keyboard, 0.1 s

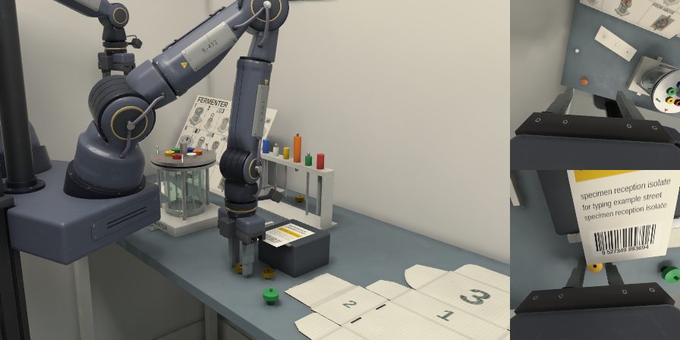R -28 513 1053, -1 100 0, 60 0 -80, 36. L -398 218 1569, 0 100 0, 80 0 -60, 82. Base. Camera 1290, 0 27 96, 100 0 0

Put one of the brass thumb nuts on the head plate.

R> x36
